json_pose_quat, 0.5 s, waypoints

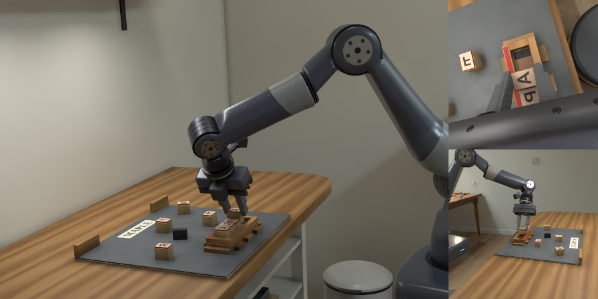R 519 180 73, 9 -54 -84, -99 -16 0, 31. Camera -229 1290 485, 56 -81 -20, -83 -56 -5
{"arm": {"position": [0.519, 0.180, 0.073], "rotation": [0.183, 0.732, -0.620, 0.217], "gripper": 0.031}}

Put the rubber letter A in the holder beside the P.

{"arm": {"position": [0.519, 0.181, 0.058], "gripper": 0.020}}
